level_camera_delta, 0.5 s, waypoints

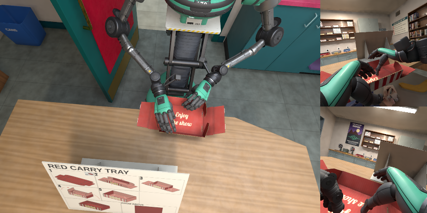R 87 720 243, 42 69 -59, -10 -61 -78, 92, tips 18 -5 124, 21 102 125, 4 103 125, -12 103 122, -28 101 104. L 152 728 362, -65 72 -25, 22 49 84, 57, tips 15 -11 125, 21 -83 126, 4 -83 125, -12 -84 122, -27 -85 110. Base. Camera 765, 3 91 41, 100 -4 0

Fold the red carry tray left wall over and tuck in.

R500475500498500501474t497512501i500487500m500486499r500485500l500488505 L500502502496499501485t500493500i500509500m500510500r500510500l500506500 B500501500
